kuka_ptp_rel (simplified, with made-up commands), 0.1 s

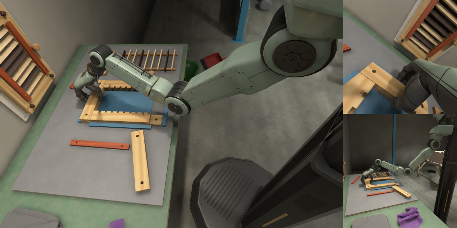R joints -13 36 76 13 -76 -20, 754 228 46, 1 1 -100, 82 57 1, 44, tips 19 23 148, 31 87 150, 8 87 150, -13 51 67. Torso joints 576. Base. Camera 16 401 746, 44 -38 -81, -74 -66 -10

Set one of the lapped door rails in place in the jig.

GRIP(29.3)
SET_thumb({thumb_x -0.7, thumb_y -3.0, thumb_z 1.0})
SET_index({index_x 0.2, index_y 1.7, index_z 0.4})
SET_middle({middle_x 0.3, middle_y 1.8, middle_z 0.9})
